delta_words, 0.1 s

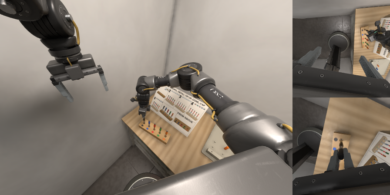R -17 625 417, -1 100 0, 20 0 98, 14. L -208 243 259, 4 100 -8, 88 0 48, 110. Base. Camera 786, 0 72 69, 100 0 0

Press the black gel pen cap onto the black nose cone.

R right 1 down 18 tipaway 0 close 14 L right 1 B500500500
